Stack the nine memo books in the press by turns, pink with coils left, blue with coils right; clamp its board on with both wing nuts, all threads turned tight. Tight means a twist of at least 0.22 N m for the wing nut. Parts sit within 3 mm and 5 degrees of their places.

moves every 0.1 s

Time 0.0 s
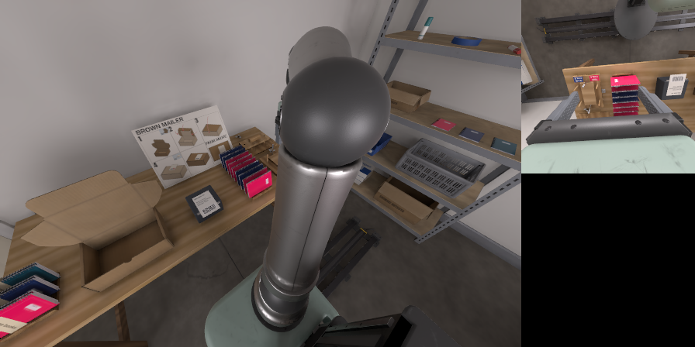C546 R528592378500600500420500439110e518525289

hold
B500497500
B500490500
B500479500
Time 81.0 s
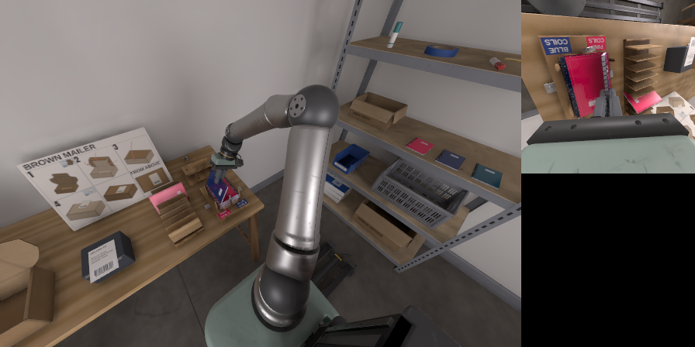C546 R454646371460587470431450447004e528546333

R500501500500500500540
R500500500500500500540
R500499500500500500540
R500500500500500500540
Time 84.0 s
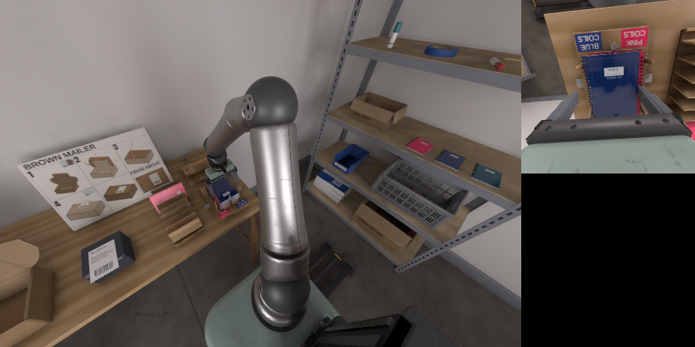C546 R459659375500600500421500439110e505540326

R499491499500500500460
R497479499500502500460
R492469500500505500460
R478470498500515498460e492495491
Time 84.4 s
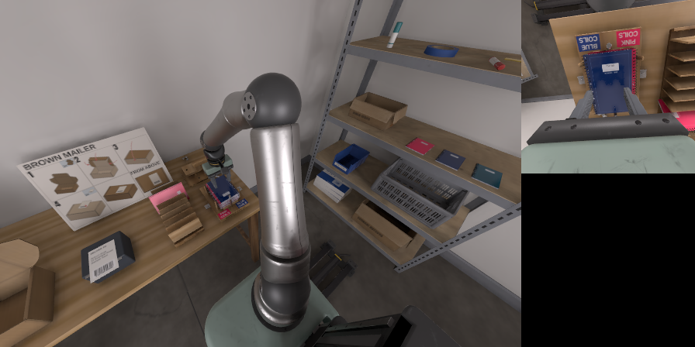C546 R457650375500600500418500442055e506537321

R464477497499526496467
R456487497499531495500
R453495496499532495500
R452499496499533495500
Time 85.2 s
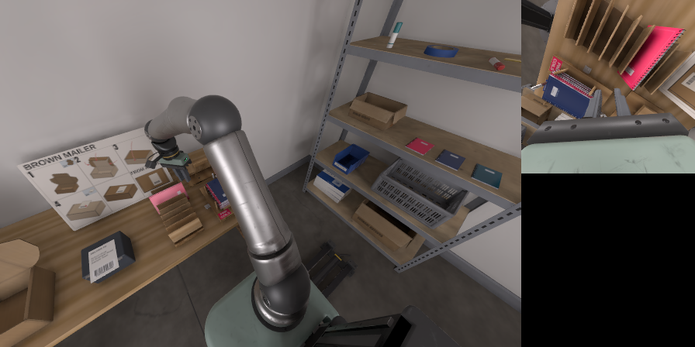C546 R418643372512599492407514533022e477549326

R453499496499533495500
R456500496500531495500
R461502496500527496500
R474508496500519498500
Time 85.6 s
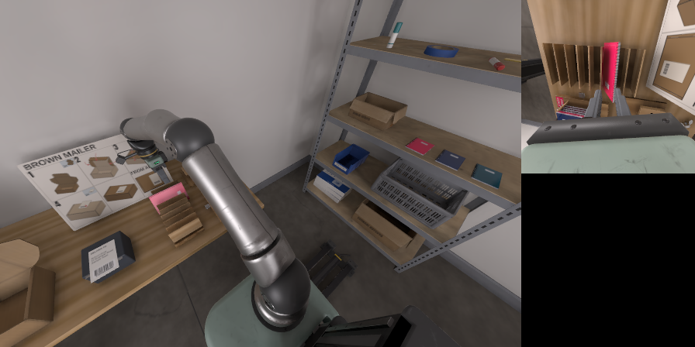C546 R398643370513598485433520572022e461562328

R487513497500510499500
R496508499500504500500
R499503499
Re503499502
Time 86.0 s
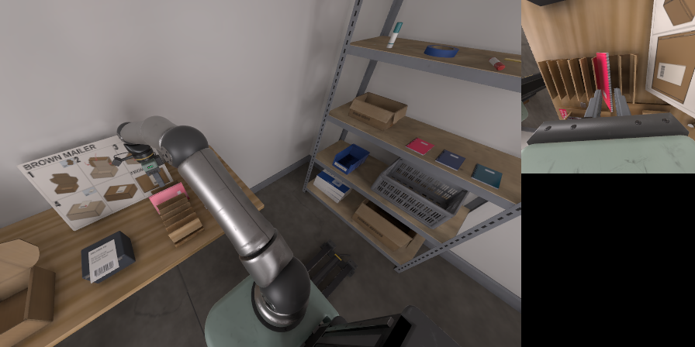C546 R395646369513598483440521578022e458565328

hold
hold
R501512498
R503522497
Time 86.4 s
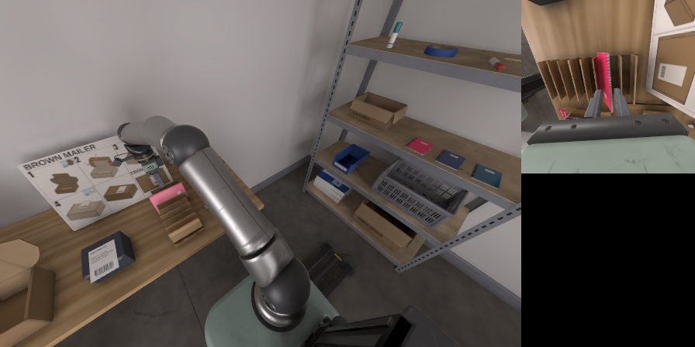C546 R395648369513598483440521577022e459565329

R503523497
R503518496
R506514492
R509509488
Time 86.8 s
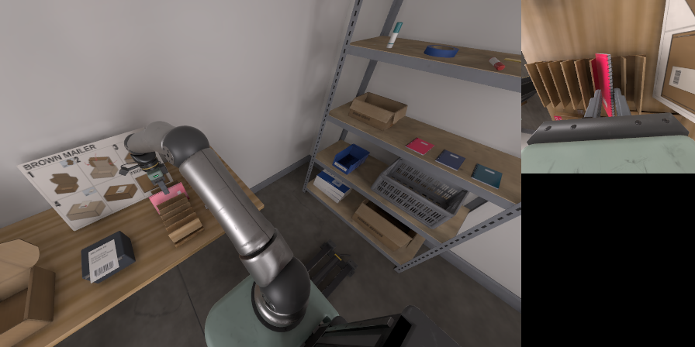C546 R397656367513598483440521577022e459566329

R509506489
R507506491
R504504495
R502502498500501500477
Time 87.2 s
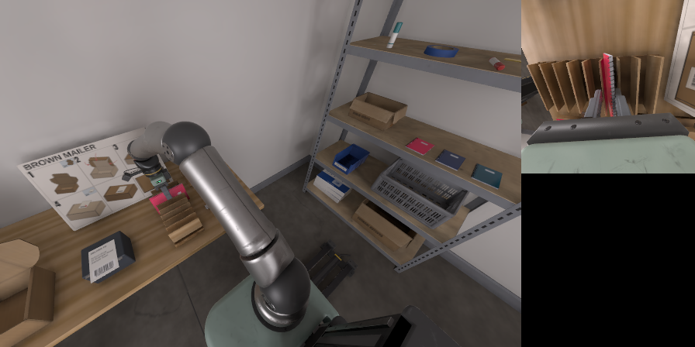C546 R400659362513598483440521577022e460562327

hold
hold
hold
R500499501
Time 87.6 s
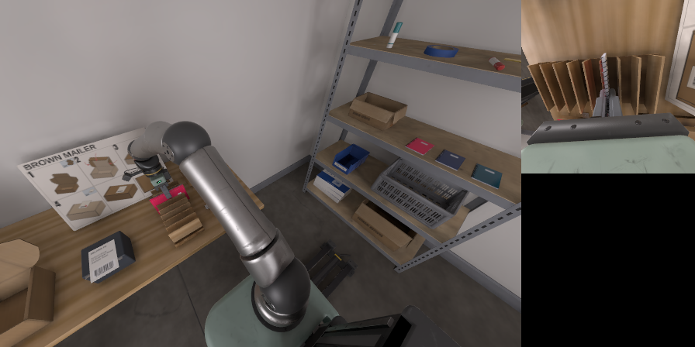C546 R400659362513598483441521578004e460562327

R500487504501499500500
R501472508502499501500
R506459511504500503500
R513452514507500506500e527469488
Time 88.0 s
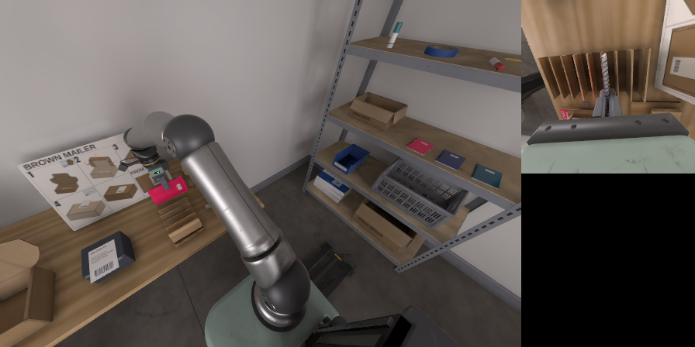C546 R402646366509599488440515578004e464557325

R522450514511499509500e537460480
R529454513513496509500e540458473
R534471508509485502500e531472480
R537489505504474493500e520486492
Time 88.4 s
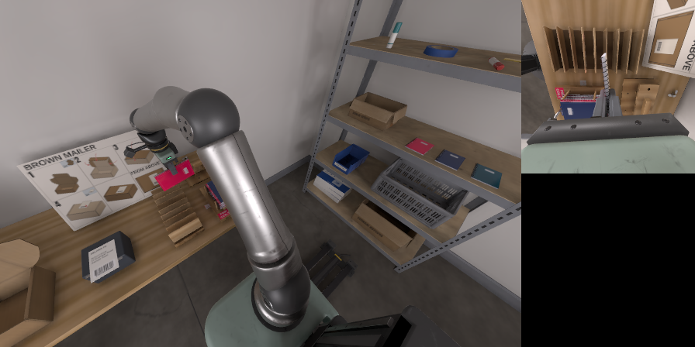C546 R416630371502600504427499568004e479541316

R536500504500470488500
R535502502498469487500
R534504502498469487500
R535504503498470486500
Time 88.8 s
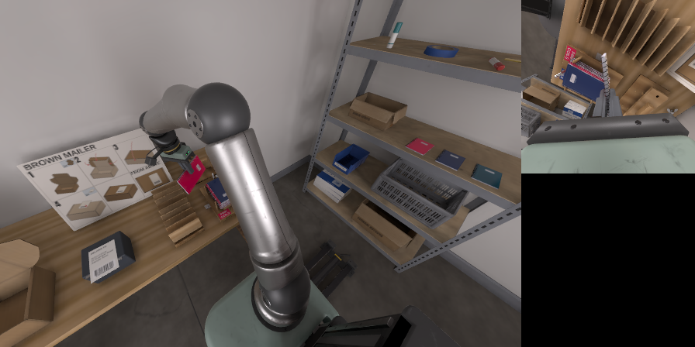C546 R431631372519598507405517527004e484539315

R534504503498470486500
R533503503498470487500
R533503503498469487500
R533503503499469487500
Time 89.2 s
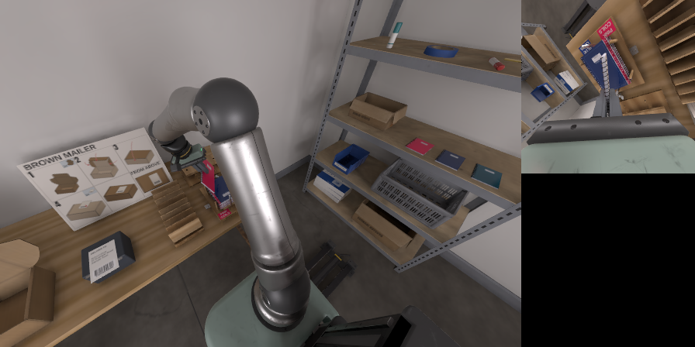C546 R447633373533593517409536481004e488537313

R531503504499471487500
R528502503498474488500
R521502503499480491500
R515501502500486494500
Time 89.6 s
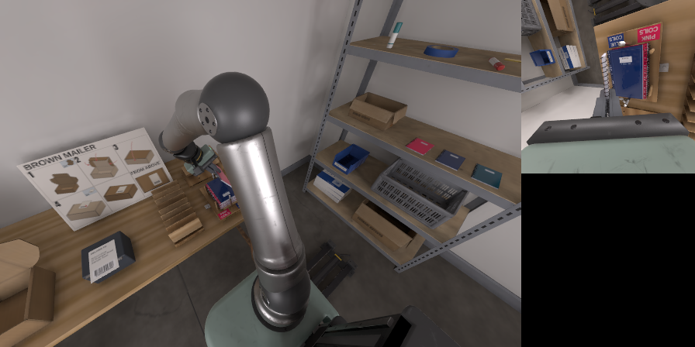C546 R457634375539587529428549450004e492534309

R508501501500493496500
hold
R500500500500500500500
hold
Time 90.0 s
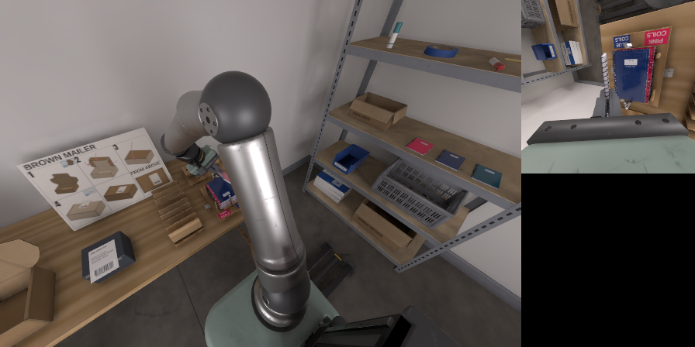C546 R459634375540586531431550448004e492533308

hold
hold
R500512499
R500524498
R500526499
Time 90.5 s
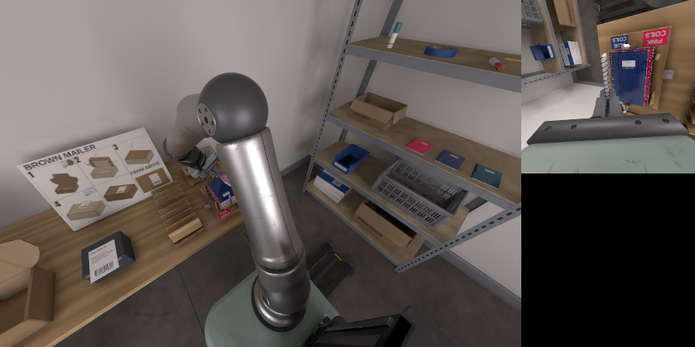C546 R459638375540586531431550448004e491534310

R500521499500500501500
R500512499
R500505500500499500540
R500501499500500500540
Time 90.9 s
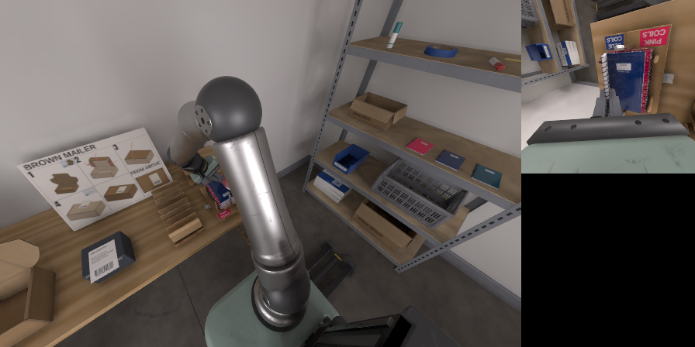C546 R459645375539587531431550447009e489536312

R500500500500500500540
R500500500500500500540
R500500500500500500540
R500500500500500500532
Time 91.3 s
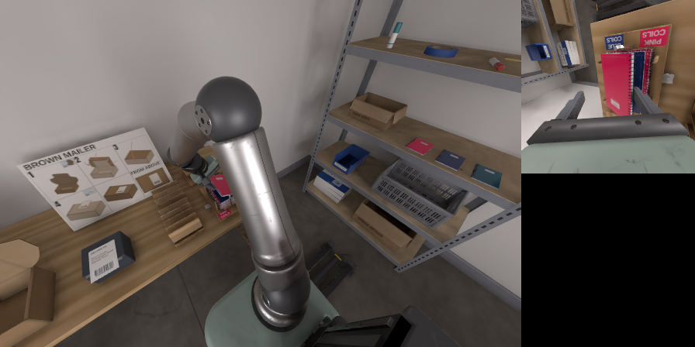C546 R459645374539587531431550448089e489536312

hold
hold
R500502500499500501500
R501508500495500506500
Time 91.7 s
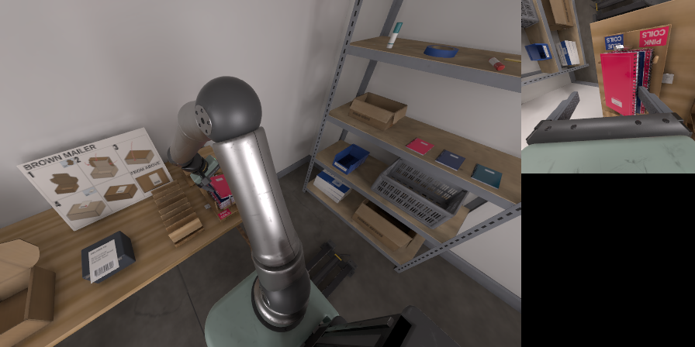C546 R459646374539587530431549447110e489536312

R501516500491500511500
R500519500488500515500e519503515
R498520499487500517500
R497516498488500517500
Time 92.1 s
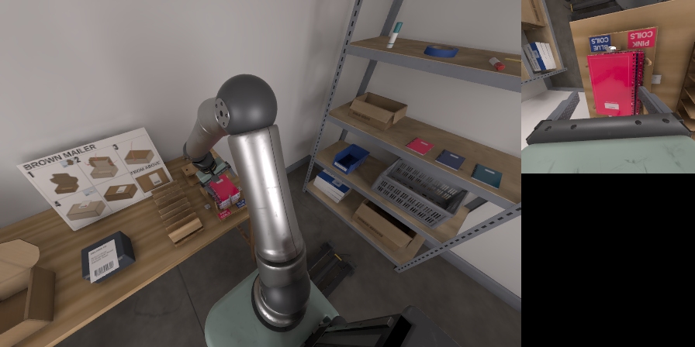C546 R459653374519597515423524441110e496537318

R495512497489500515500
R496509497491500512500
R497507498493500509500
R497503497
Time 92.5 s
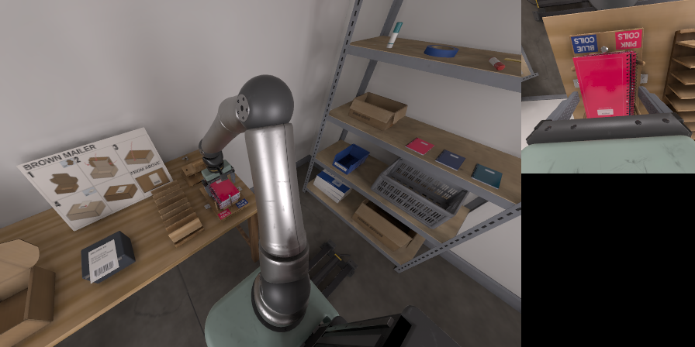C546 R457658373501600501421501439110e503539324

R497501497
R496500497
R497500498
R497499498
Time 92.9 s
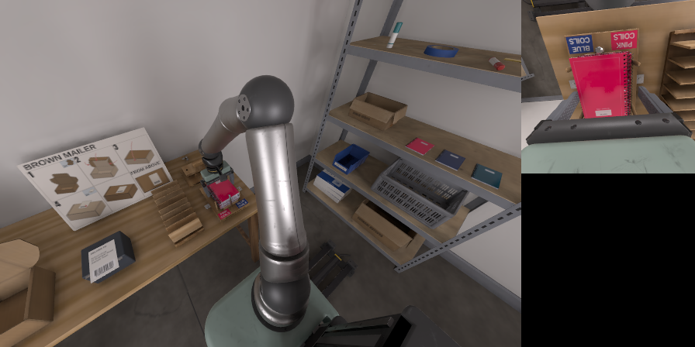C546 R456658372500600500421500439110e503539324

R497499497
R496500497
R497500497
hold
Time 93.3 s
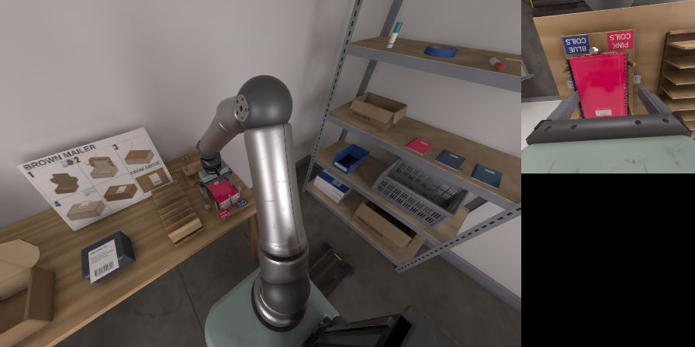C546 R454658371500600500421500439110e502539323

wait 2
R499500500
hold
R499500499
R499500499
hold
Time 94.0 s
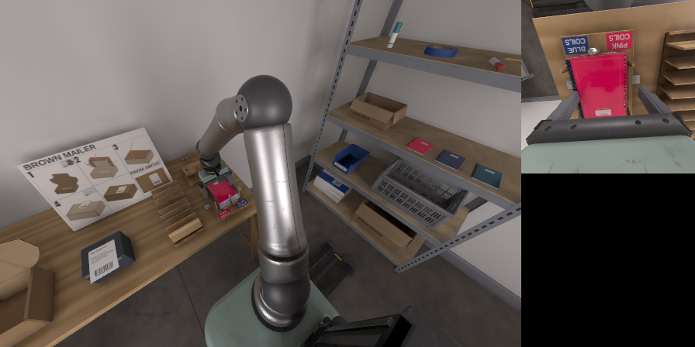C546 R454658370500600501420501439110e502539323

hold
hold
R500497500
R500492501
R497482505
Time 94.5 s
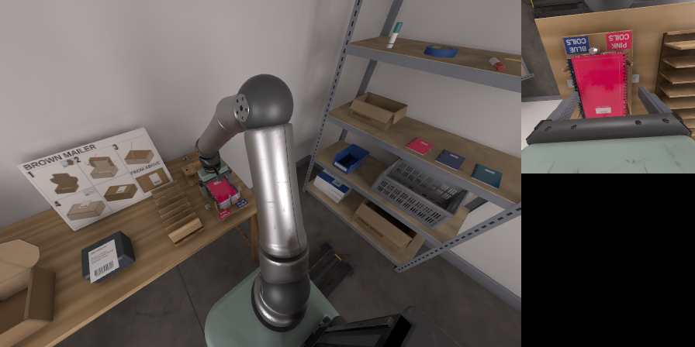C546 R454655371500600500421500439110e503538322

R493476512
R483482526500500501500
R473493539501500501500
R469501546e485527534
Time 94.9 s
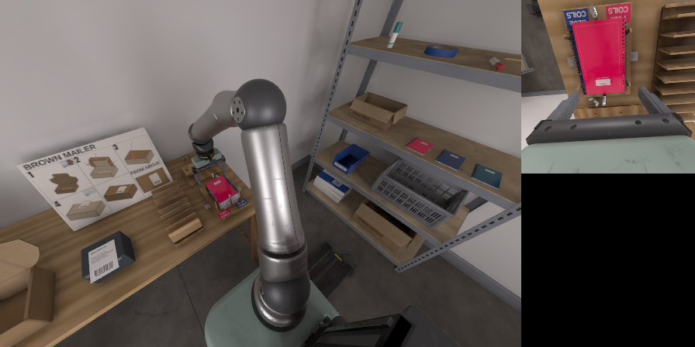C546 R445649384499600501421500439110e500541326

R468503547501500501500
R468504548
R468504547502500501500
R468503547
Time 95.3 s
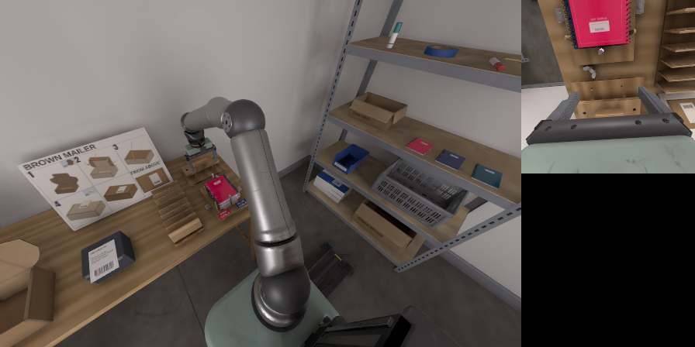C546 R431650405498600502421500439110e491557341

R469504546502500501500
R472509541
R476513534502500501500
R483515523
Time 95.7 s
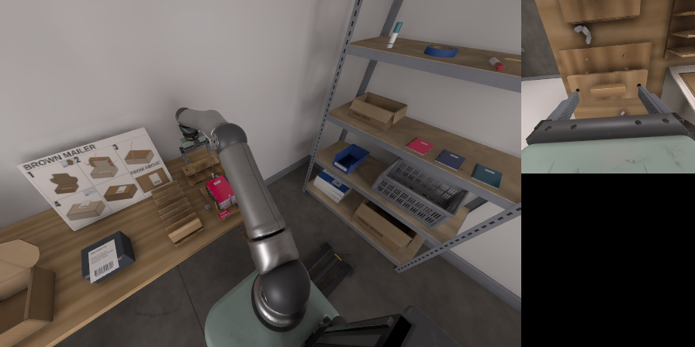C546 R419654421497600504420500439110e479577350

R491515513
R497509505
hold
R500499500
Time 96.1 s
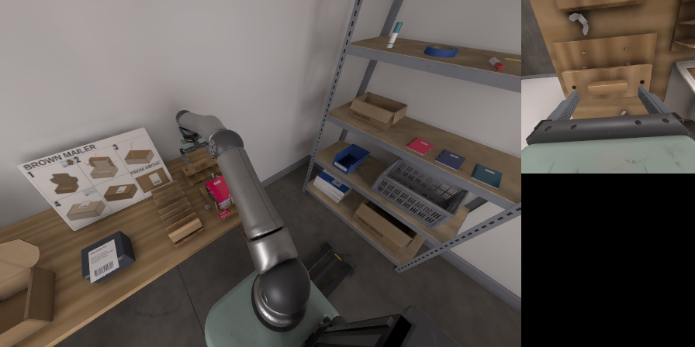C546 R418657424497600504420500439110e476583352

hold
hold
R500500500
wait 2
R500509500
R500518500
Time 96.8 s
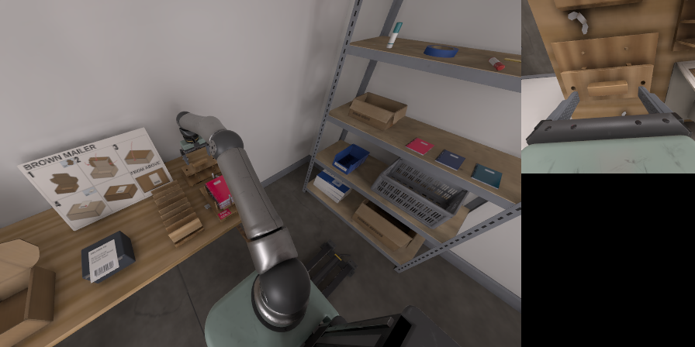C546 R418660424497600505420500439110e476584352

R500519501
R501515500500500500482
R500510500
R500505500500500500460
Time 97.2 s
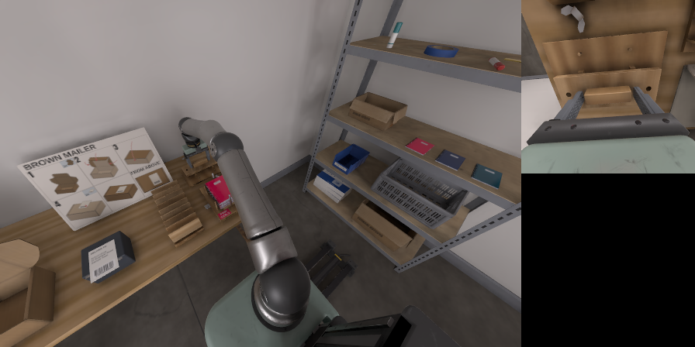C546 R418666424497600504421500439080e475586353

R500501500500500500460
R500500500499500500490
R500500500499500501490
R500499500500500501490
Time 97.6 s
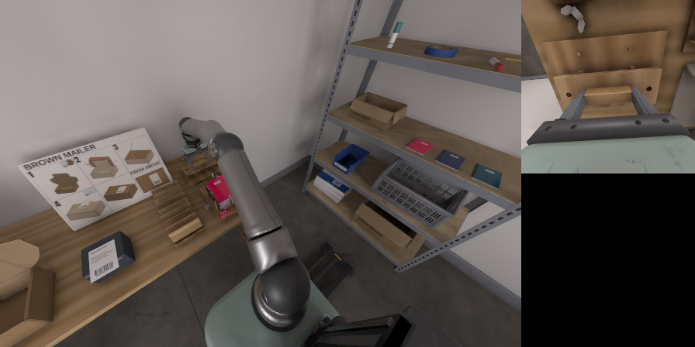C546 R418666424496600504421500439079e475587354

R501489499500501500500
R503478497500504500500
R509469488500511500500
R515468480500517500500e518458486
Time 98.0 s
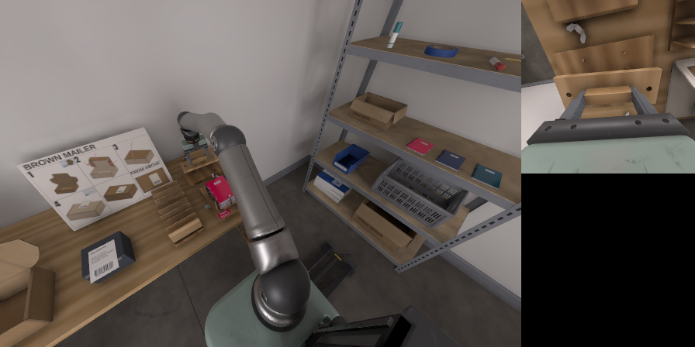C546 R420658421497600504416500446079e478579351

R519471475500522500500
R521477473500524500500
R521481471499525500500
R522483471499525500500
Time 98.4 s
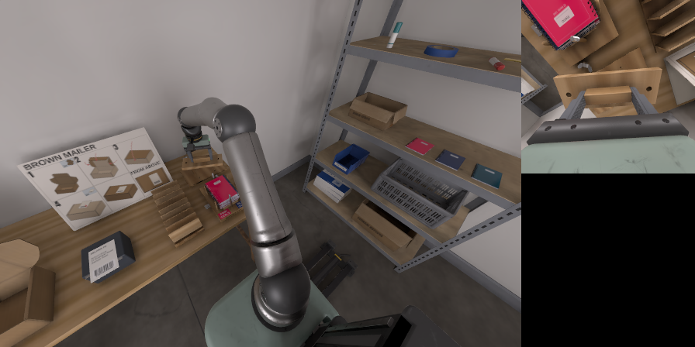C546 R429647410498600505402499480079e486560342

R522487472500525499500
R521491472500525499500
R521494472499524500500
R521496472499524500500
